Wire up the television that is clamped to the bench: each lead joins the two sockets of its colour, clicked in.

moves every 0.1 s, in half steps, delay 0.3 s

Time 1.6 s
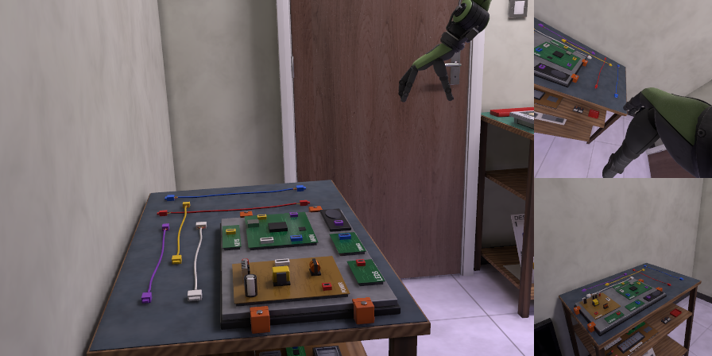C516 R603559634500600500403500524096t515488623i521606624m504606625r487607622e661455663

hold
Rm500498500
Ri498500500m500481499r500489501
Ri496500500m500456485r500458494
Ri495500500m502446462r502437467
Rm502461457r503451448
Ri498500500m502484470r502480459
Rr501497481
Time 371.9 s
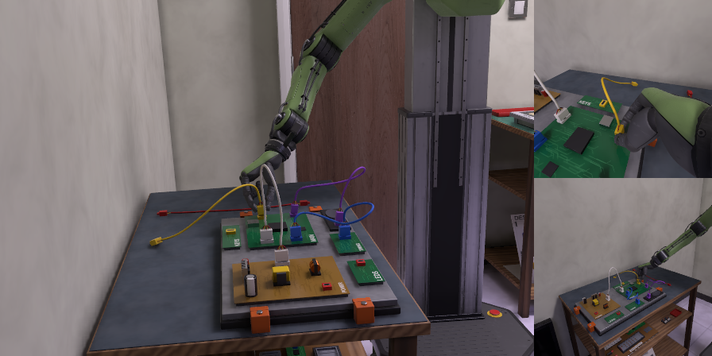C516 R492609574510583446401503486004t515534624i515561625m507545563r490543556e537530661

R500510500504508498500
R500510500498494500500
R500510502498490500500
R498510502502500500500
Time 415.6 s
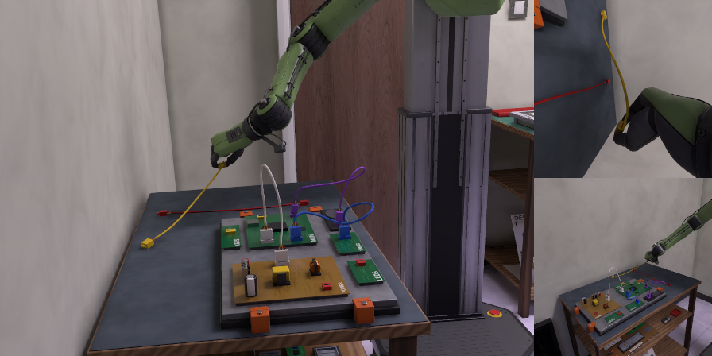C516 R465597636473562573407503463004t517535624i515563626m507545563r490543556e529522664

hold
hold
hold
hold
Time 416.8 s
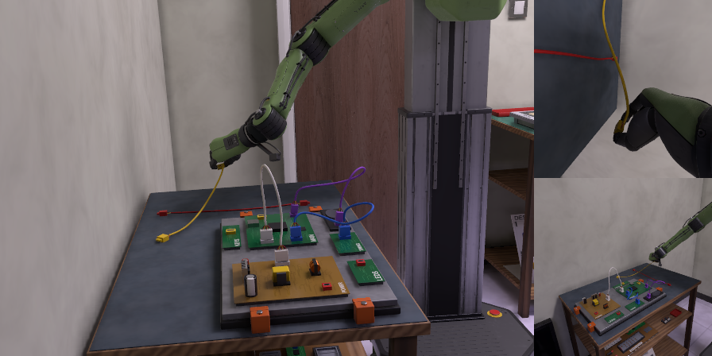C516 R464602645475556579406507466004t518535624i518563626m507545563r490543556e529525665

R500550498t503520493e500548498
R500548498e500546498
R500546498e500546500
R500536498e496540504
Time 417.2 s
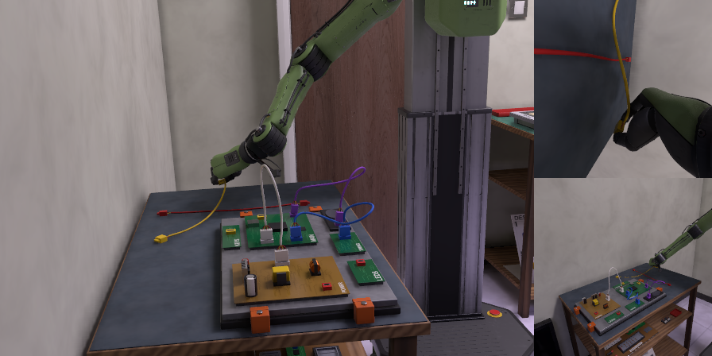C516 R464614645476556579406507466004t518535624i518563626m507545563r490543556e530538665

hold
R500506500
hold
hold
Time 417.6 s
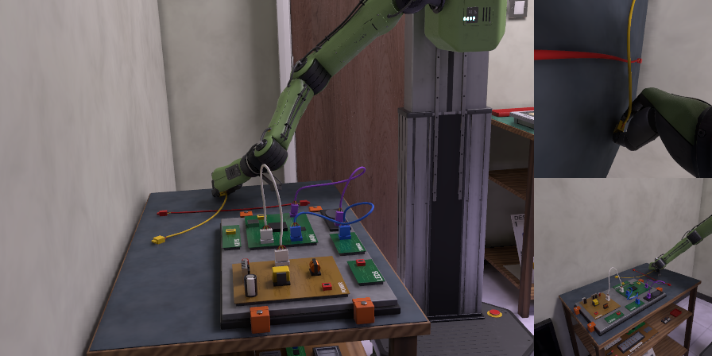C516 R464621645475556579406506466004t519534625i518562626m507545563r490543556e530545665

hold
R500500500t503521492i500480492
hold
hold
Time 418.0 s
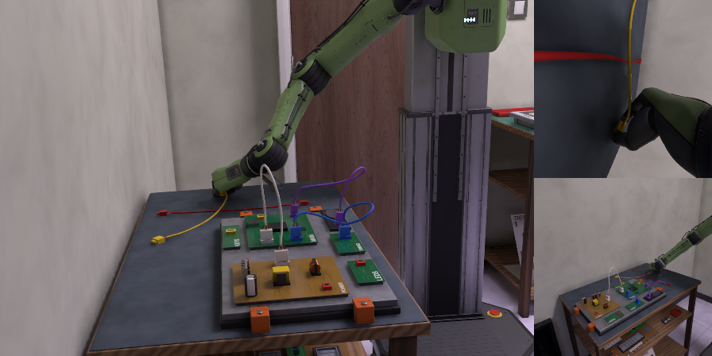C516 R464621645475556579406506466004t519534625i518562626m507545563r490543556e529546665

Ri503482493
R500500500
Rt501512496i502490497
R500502500t500501500i500499500
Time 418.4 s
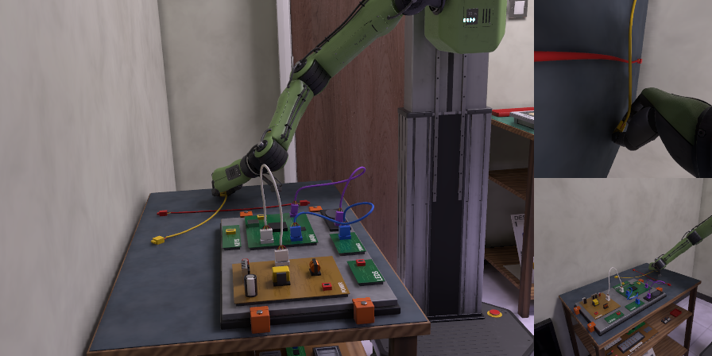C516 R464621645475555579406506466004t520534625i515562625m507545563r490543556e529546665

Rt500498500i500501500
R500502502t500497500i499502500
Rt501497500i500503500
Rt499492500i500506500m500500502r500499502
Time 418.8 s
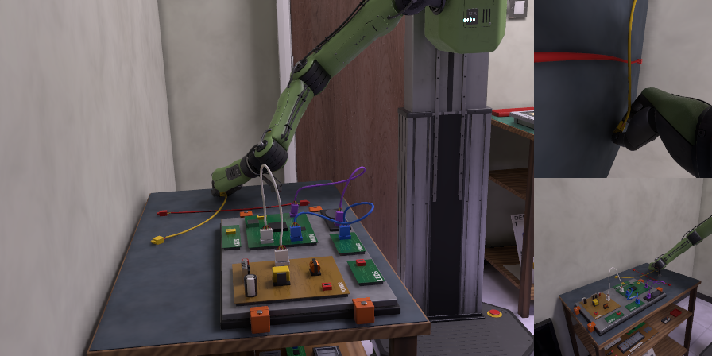C516 R464621645475556579406507466006t520533625i515564626m507545563r490543556e529546665

Rt497487500i500508500m500498504r500499505
Rt496489500m500498508r500499505
Rt497496500m500499507r500499506
Rt498500500m500500506r500499505
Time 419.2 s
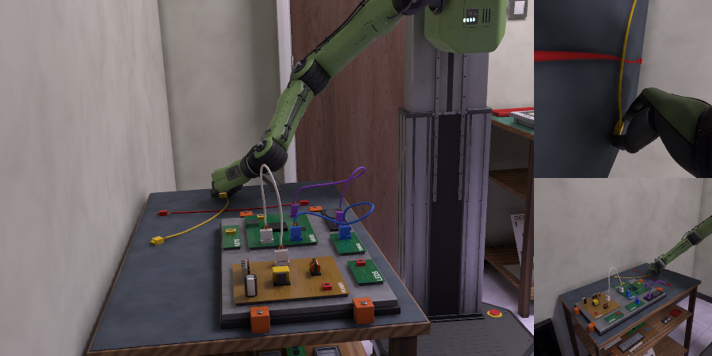C516 R464621645475556579406507466018t519525625i515570626m507544565r490542558e529546665

Rr500499504
hold
Rm500501501
Rr500500501
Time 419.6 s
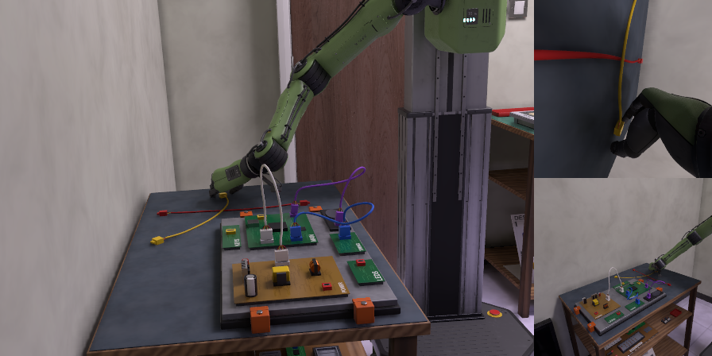C516 R464621645475556579406507466023t516520625i515573626m507543574r490540566e529546665

R502498498
R502496496
R503490490
R506482483502500500500
R507474475504500502500
R510468469504500502500
R510468469504500502500
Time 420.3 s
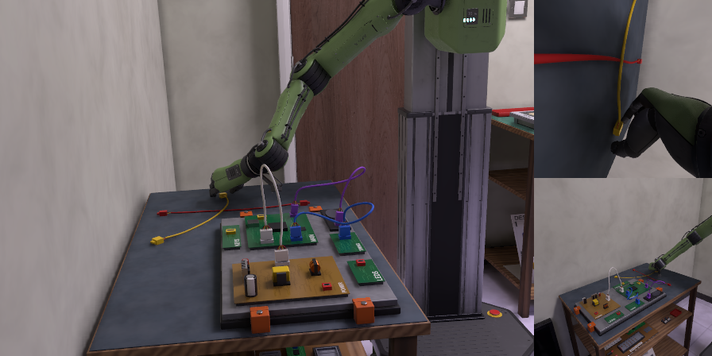C516 R464620644475555579406506466023t516520625i515573626m507544574r490540566e529545665

R507474477504500500500
R506484487
hold
R500498498
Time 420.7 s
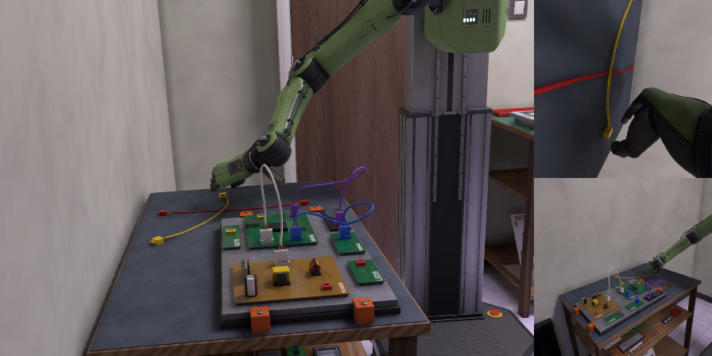C516 R466614638474553581406506466023t516520625i515573626m507544574r490540566e528544663

hold
hold
R500506504494500503500
R499514510485502506500
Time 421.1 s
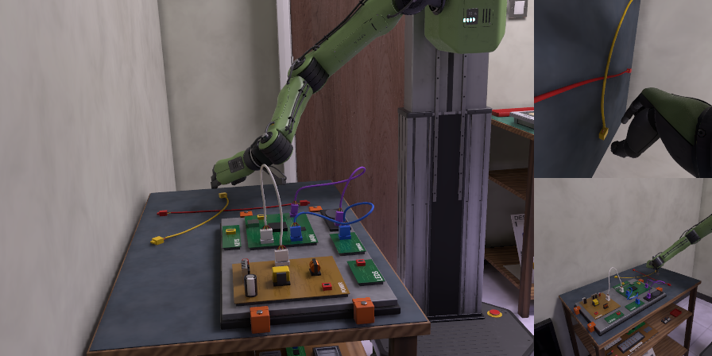C516 R467613636474552581406506466023t516520625i515573626m507544574r490540566e528544662

R498518514481502508500
R497516512483502506500
R497510506490500503500
R500504502496500502500
